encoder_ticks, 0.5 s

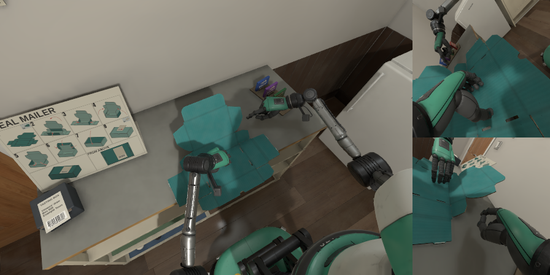R joints 39 29 -10 76 79 -72 -58, 607 -219 848, 17 29 -94, 51 79 34, 0, tips 33 78 94, 29 110 122, 5 41 64, -10 37 59, -22 37 54. L joints 34 24 -29 102 57 -81 -52, 496 68 822, 19 3 -98, -9 100 1, 61, tips 19 -10 125, 23 -86 125, 4 -85 125, -13 -86 122, -28 -88 109. Torso joints 231. Base. Camera 222 260 1578, 47 -25 -85, -46 -89 0
2492,2380,1938,2908,2941,1234,1385,0,33,78,94,29,110,122,5,41,64,-10,37,59,-22,37,54,2437,2322,1723,3208,2696,1128,1451,61,19,-10,125,23,-86,125,4,-85,125,-13,-86,122,-28,-88,109,231,0,0,2048

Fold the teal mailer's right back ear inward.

2463,2414,1848,3049,2758,1229,1632,0,32,78,94,29,110,121,5,41,64,-10,37,59,-22,38,55,2459,2303,1714,3143,2709,1119,1443,63,15,-8,125,21,-86,126,4,-85,125,-13,-86,121,-27,-88,109,232,0,0,2048
